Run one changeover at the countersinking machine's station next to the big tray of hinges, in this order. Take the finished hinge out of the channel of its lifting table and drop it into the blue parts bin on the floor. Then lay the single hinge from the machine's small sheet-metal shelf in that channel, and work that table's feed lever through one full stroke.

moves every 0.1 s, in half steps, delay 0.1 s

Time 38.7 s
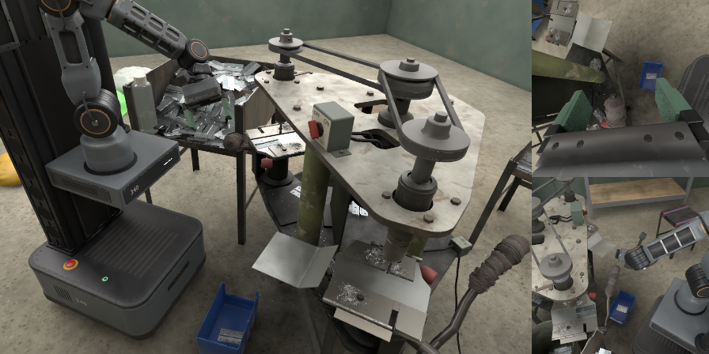C536 R466618473529570435405530489093e379541488

hold
hold
hold
hold
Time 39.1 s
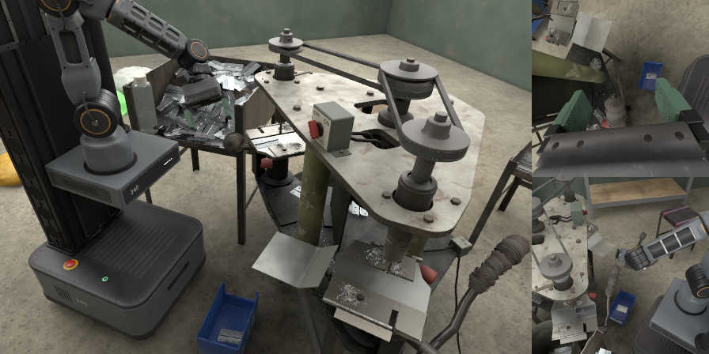C536 R466618473529570435405530489093e379541488

done
